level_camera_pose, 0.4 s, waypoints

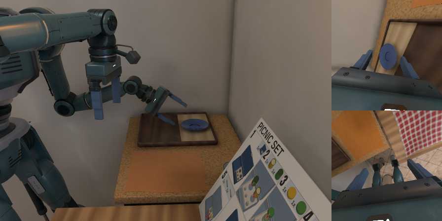R -153 282 767, 0 100 0, -21 0 -98, 110. L 40 464 1162, 83 55 -10, -55 83 -10, 77. Camera 549, -1 36 93, 100 2 0
R462571442500600500479500402110 L510616540583555490445583490077

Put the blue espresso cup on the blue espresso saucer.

R462550442500600500479500402110 L521604509574561472434560455079
